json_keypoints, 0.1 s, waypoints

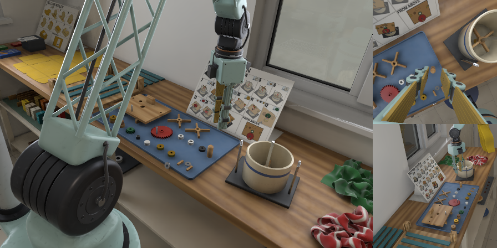R 651 83 171, 0 -2 -100, -57 -82 2, 36. Base. Camera -148 -395 716, 67 53 -53, 65 -76 7
{"arm": {"points": [651.6, 85.6, 290.5, 667.1, 105.5, 169.9, 635.1, 60.0, 171.1]}, "base": [0.0, 0.0, 0.000]}

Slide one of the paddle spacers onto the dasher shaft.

{"arm": {"points": [648.5, 151.4, 252.1, 664.1, 174.1, 132.1, 633.0, 128.0, 132.2]}, "base": [0.0, 0.2, 0.000]}
